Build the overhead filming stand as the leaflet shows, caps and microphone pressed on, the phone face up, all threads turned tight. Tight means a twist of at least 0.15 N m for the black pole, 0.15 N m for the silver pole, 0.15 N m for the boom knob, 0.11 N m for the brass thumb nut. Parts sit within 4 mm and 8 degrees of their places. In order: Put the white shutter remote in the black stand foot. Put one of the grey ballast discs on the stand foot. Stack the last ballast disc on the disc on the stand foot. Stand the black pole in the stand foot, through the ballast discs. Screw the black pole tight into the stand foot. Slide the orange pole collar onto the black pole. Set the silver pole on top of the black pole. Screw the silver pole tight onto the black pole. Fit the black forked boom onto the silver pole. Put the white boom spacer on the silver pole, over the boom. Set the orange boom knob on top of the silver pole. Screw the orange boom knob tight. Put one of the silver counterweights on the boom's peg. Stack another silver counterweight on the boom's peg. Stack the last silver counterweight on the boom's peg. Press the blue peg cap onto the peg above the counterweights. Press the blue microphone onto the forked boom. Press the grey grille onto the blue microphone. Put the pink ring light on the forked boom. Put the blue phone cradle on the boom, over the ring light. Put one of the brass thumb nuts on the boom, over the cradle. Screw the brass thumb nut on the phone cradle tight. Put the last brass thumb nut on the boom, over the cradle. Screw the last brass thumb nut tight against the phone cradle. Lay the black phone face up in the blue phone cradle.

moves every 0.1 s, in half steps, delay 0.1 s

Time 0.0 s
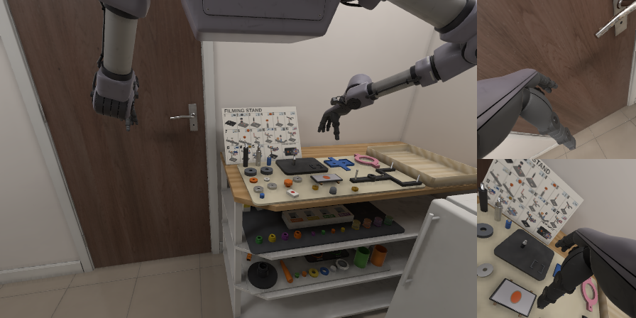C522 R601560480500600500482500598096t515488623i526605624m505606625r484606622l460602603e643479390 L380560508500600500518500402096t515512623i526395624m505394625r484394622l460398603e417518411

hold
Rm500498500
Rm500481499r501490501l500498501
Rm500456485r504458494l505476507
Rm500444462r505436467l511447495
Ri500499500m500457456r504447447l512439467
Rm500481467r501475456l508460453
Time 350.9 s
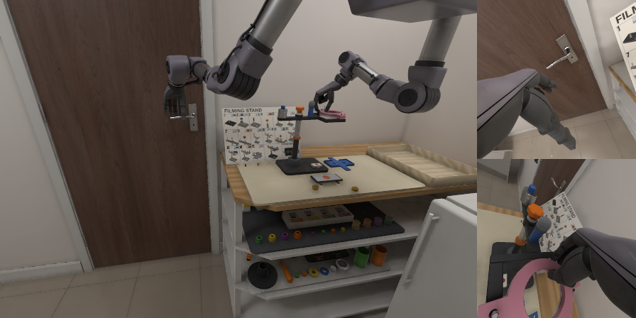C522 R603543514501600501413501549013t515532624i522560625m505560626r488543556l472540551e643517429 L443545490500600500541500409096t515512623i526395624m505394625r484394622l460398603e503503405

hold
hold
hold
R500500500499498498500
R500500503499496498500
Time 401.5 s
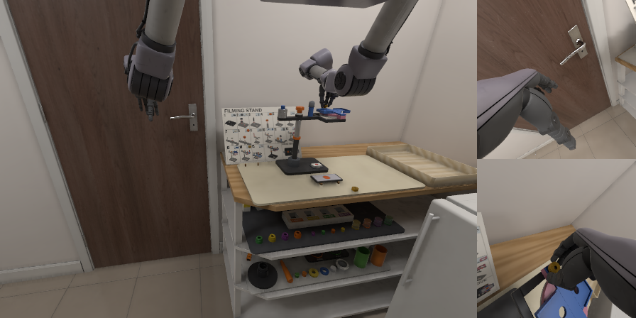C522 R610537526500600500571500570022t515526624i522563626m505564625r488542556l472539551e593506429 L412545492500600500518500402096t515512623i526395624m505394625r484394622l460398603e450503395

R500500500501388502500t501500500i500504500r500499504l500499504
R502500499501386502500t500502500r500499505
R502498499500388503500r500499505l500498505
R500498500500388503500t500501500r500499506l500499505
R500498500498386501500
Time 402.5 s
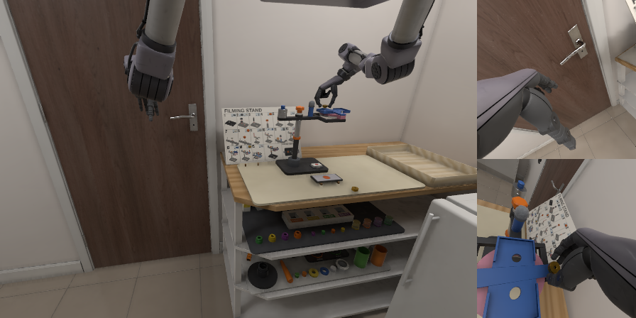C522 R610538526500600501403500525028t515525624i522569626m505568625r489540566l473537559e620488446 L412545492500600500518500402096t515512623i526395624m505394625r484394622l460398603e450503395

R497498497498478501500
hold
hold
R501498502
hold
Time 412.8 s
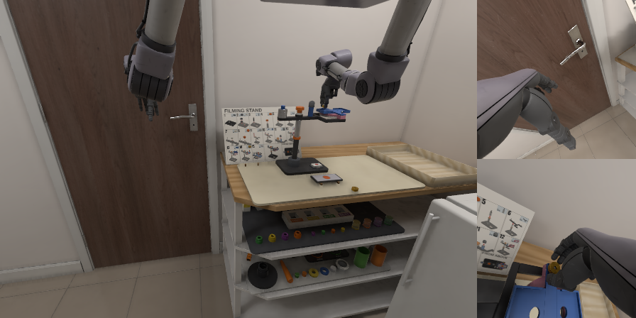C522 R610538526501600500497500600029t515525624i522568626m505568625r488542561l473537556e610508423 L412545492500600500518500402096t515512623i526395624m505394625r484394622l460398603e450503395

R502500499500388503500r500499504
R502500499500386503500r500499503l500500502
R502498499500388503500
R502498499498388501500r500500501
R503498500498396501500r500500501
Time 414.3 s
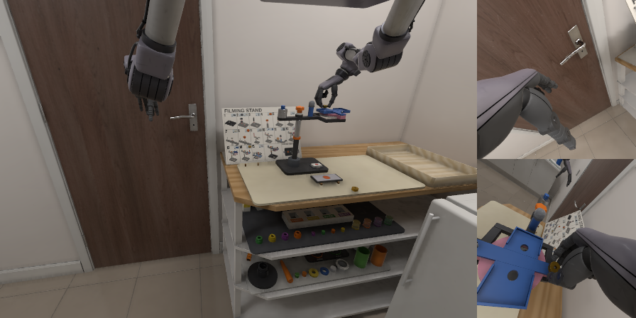C522 R610538525500600500400500508020t515528625i522563626m505564625r489540566l473537559e619486449 L412545492500600500518500402096t515512623i526395624m505394625r484394622l460398603e450503395

Ri500496500m500499500
Rt501507499i500497499m500499499r500500499
Rt501514497i500496498m500497498r500500497l500500498
R501500502500506500500
R501500502500538500500i500494498m500495498r500500497l500500497
R498500501500574500500r500500497
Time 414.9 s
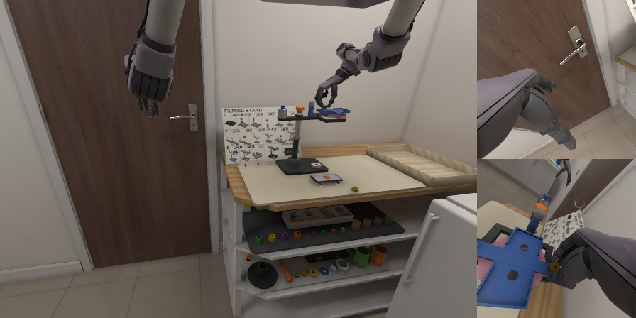C522 R610538526500600500401500513018t514529624i522562626m505562625r489540563l473538558e621489445 L412545492500600500518500402096t515512623i526395624m505394625r484394622l460398603e450503395

R497500500500598500500t501512497i499492498l500500498
R498500501500606500500t502513496m500494498r500500497l500500498
R498500501503612500500t502515496i499491497m500493498r500500497l500500498
R500500503503610500500l500500498
R500500503501614502500r500501497l500501498
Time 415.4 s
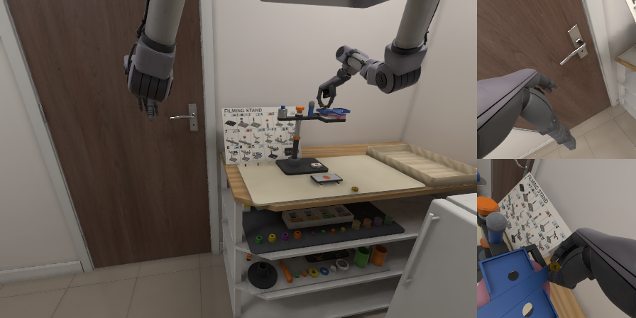C522 R610538526500600500449500586017t514529624i522561626m505562625r489540559l473538554e619504425 L412545492500600500518500402096t515512623i526395624m505394625r484394622l460398603e450503395

R500500503500614500500l500501498
R501500502499612498500l500501498
R501500502499610498500t503516495r500501499
R501500502499612498500
R501500502497614497500r500502499l500501499
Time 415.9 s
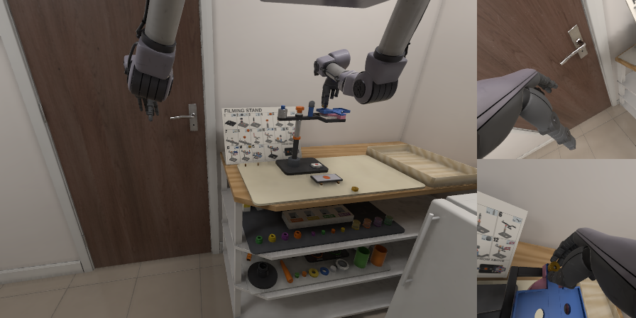C522 R610538526499600500538500593017t514529624i522561626m505562625r488541557l473539552e602508424 L412545492500600500518500402096t515512623i526395624m505394625r484394622l460398603e450503395

R501500502497612497500
R500500500499612498500
R500500500499606498500
R500498500496592498500
R500498500496560498500
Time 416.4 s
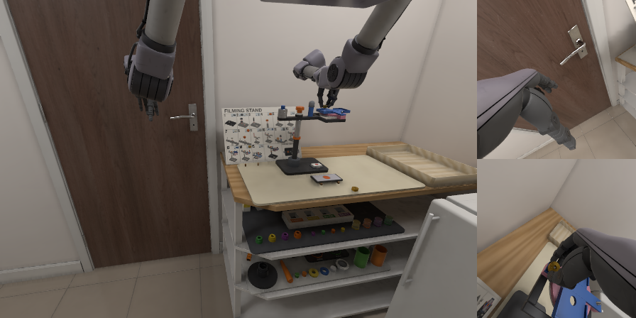C522 R610538526500600501600500510017t515529624i522561625m505561625r488543556l472540551e586494443 L412545492500600500518500402096t515512623i526395624m505394625r484394622l460398603e450503395

hold
hold
hold
Rt502512497i500494498m500495498l500501500
R500500500500492500500t501504499i500498499m500498499l500501500
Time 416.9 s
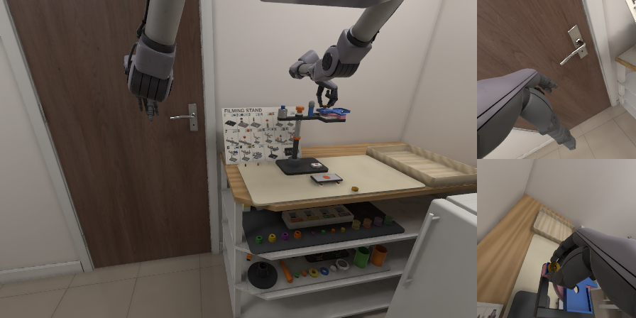C522 R611538526500600500600500492017t514529624i522561625m505562626r488543556l472540551e586492446 L412545492500600500518500402096t515512623i526395624m505394625r484394622l460398603e450503395

R500500500500462500500t500499500i500501500m500501500l500499500
R500500500500426500500l500499500
R499500498500402500500t500499500i500501500m500501500
R499500498500394500500i500501500m500501500
R499500498500388500500t500497500i500503500m500503500
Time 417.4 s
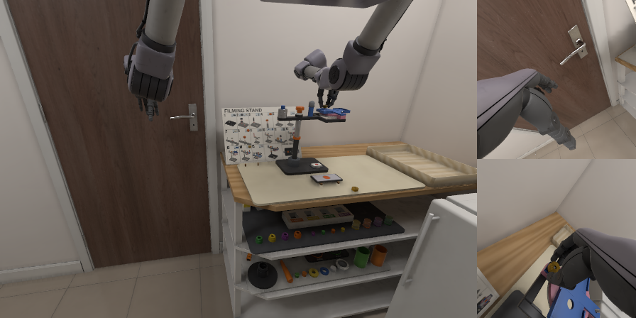C522 R610538526500600500589500546021t515527625i522564626m505563626r488543556l472539551e588501436 L412545492500600500518500402096t515512623i526395624m505394625r484394622l460398603e450503395

R500500500500386500500t500496500i501506500m500506500r500499503l500499502
R500500500500388500500i500505500m500505500r500497506l500499504
R499500498500388503500t500499500m500503500r500497506l501498505
R499500498500386503500t500501500r500498506l500499505
R499500498500386503500r500500505l500500505
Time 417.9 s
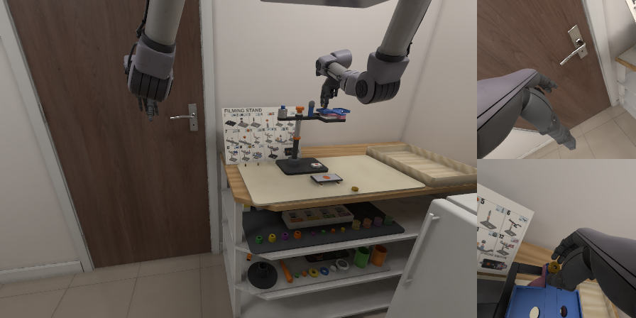C522 R610538526501600500507500600030t515524624i522569626m505569626r489540561l473538555e605508423 L412545492500600500518500402096t515512623i526395624m505394625r484394622l460398603e450503395

R500500500500388503500i500499500r500500504
R502500499498390501500t500501500l500500502
R502500499498390501500m500499500
R502498499497392503500
R502498499497394503500
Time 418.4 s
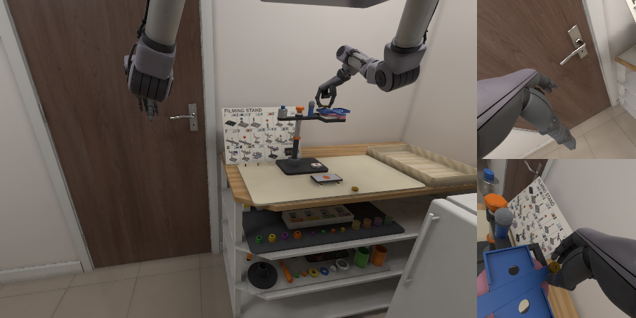C522 R610538526502600501419501559028t515525625i522568626m505569626r489540566l473538559e623499432 L412545492500600500518500402096t515512623i526395624m505394625r484394622l460398603e450503395

R502498499497406503500
R499498498498440504500
hold
hold
R500500500499500498500
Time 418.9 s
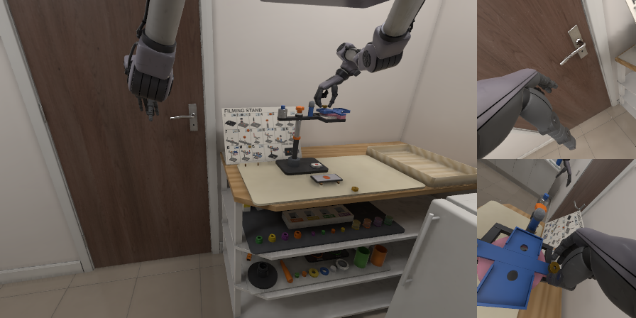C522 R610538525500600500400500508028t515525625i522568626m505568626r489540566l473537559e619486448 L412545492500600500518500402096t515512623i526395624m505394625r484394622l460398603e450503395

hold
hold
Rt500502500i500497500m500497500
Rt500505500i499494500m500494500
Rt500505500i499494500
Rt500501500i499493500m500494500
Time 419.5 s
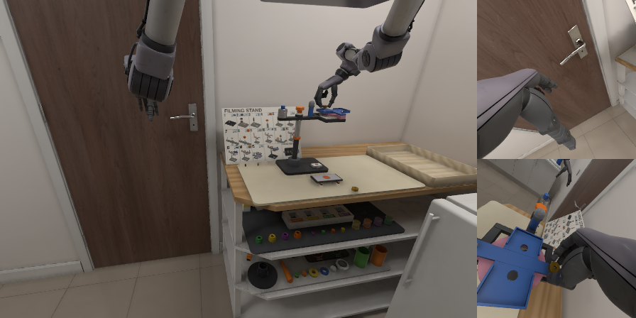C522 R610538525500600500400500508021t515528625i522563626m505563626r489540566l473537559e619486449 L412545492500600500518500402096t515512623i526395624m505394625r484394622l460398603e450503395

hold
Rt501506499i500497499m500497499
Rt501512497i500496498m500497498r500500497l500500498
Ri500497498
R500500500500506500500i500495498m500495498r500500497l500500497
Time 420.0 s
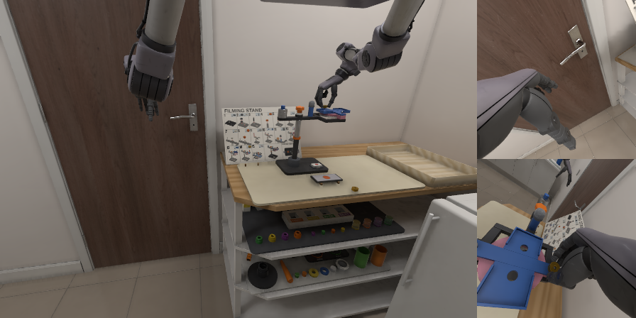C522 R610538525500600500400500508018t515529624i522562626m505562626r489540564l473537558e619486449 L412545492500600500518500402096t515512623i526395624m505394625r484394622l460398603e450503395

R498500501500538500500r500500497
R498500501500574500500r500500497l500500498
R500500500500598500500l500500498
R498500501501608502500t501511498r500500497l500500498
R498500501503610500500t501512497i499493498m500494497l500500498
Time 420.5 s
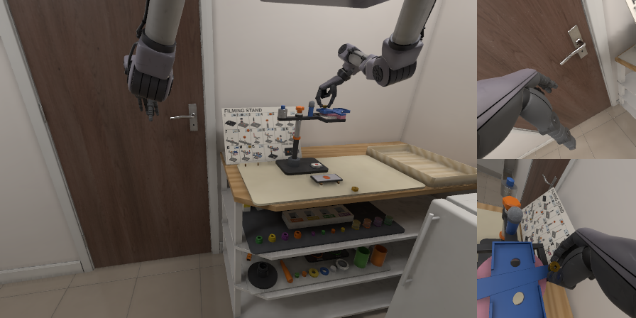C522 R610538526501600499420501560018t515529624i522562625m505562626r489540560l473537555e623496436 L412545492500600500518500402096t515512623i526395624m505394625r484394622l460398603e450503395

R501500502503612500500t501513497m500493497r500501497l500501498
R501500502502614499500t502513496l500501498
R501500502500610500500l500501498
R501500502499612498500r500501499
R501500502500614497500t501513497l500501499
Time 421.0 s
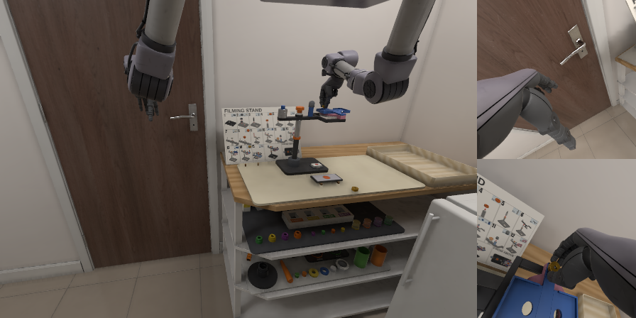C522 R610538526499600500518500598018t515529624i522562626m505562626r488541557l473539552e607508423 L412545492500600500518500402096t515512623i526395624m505394625r484394622l460398603e450503395

R501500502500614497500
R501500502499612498500r500501499l500501499
R500500500497612497500
R500500500497612497500
R502500499499604498500
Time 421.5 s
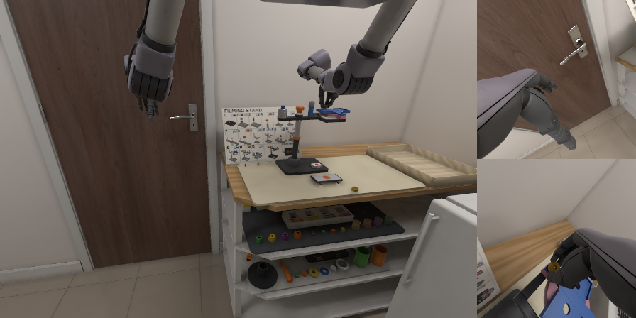C522 R610538526499600501589500545018t515529625i522562625m505562626r488543556l472540551e591504432 L412545492500600500518500402096t515512623i526395624m505394625r484394622l460398603e450503395

R502498499499594498500
R500498497499556498500
R502498499499522498500
R502500499500504500500
R500500500
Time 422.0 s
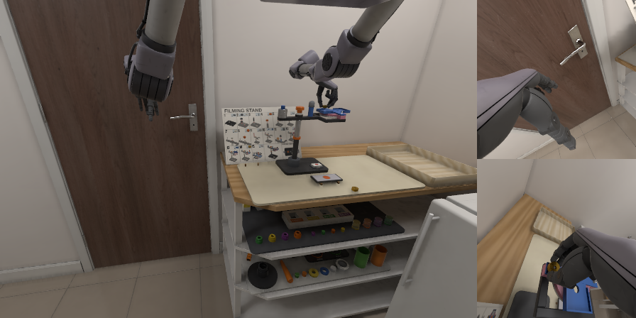C522 R611538526500600500600500492018t515529625i522562625m505562626r488543556l472540551e586492446 L412545492500600500518500402096t515512623i526395624m505394625r484394622l460398603e450503395

hold
Rt501510497i500495498m500495498
Rt500503499i500498499m500498499
R500500500500492500500t500499500i500501500m500501500
R500500500500460500500
R498500501500426500500t500499500i500501500m500501500
R499502498500402500500t500499500i500501500m500501500
